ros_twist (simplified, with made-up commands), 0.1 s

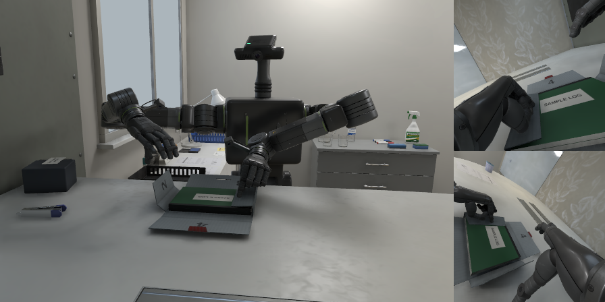R 445 -330 113, 18 26 -95, 79 54 30, 96, tips 15 -36 106, 21 130 108, 4 130 108, -12 131 105, -30 123 86. L 467 -119 33, 53 -34 -78, -83 -3 -56, 0, tips 21 -44 80, 17 -48 125, 6 -43 74, -10 -40 67, -22 -38 60. Camera 1375 -188 346, -98 3 -21, 3 100 0

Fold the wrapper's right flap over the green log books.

right_twist: {linear: {x: 0.025, y: 0.037, z: 0.000}, angular: {x: 0.09, y: -0.15, z: 0.68}}
right_gripper: {position: 0.096}
right_thumb: {thumb_x: 0.000, thumb_y: 0.000, thumb_z: 0.000}
right_index: {index_x: 0.000, index_y: 0.000, index_z: 0.000}
right_middle: {middle_x: 0.000, middle_y: 0.000, middle_z: 0.000}
right_ring: {ring_x: 0.000, ring_y: 0.000, ring_z: 0.000}
right_little: {little_x: 0.000, little_y: 0.000, little_z: 0.000}
left_twist: {linear: {x: 0.000, y: 0.000, z: 0.000}, angular: {x: 0.00, y: 0.00, z: 0.00}}
left_gripper: {position: 0.000}
left_thumb: {thumb_x: 0.000, thumb_y: 0.000, thumb_z: 0.000}
left_index: {index_x: 0.000, index_y: 0.000, index_z: 0.000}
left_middle: {middle_x: 0.000, middle_y: 0.000, middle_z: 0.000}
left_ring: {ring_x: 0.000, ring_y: 0.000, ring_z: 0.000}
left_little: {little_x: 0.000, little_y: 0.000, little_z: 0.000}
